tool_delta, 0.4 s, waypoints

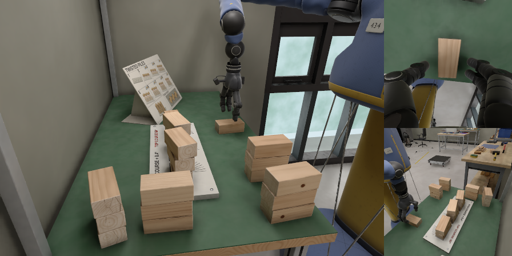R 170 393 994, 1 100 0, -21 0 98, 85, tips 0 -55 177, 15 53 178, -15 53 178. Base. Camera 486, 0 43 90, 100 0 0

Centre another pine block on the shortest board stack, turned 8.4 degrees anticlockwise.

R500500527499500500489t500506500i500495500m500494500 B500500500
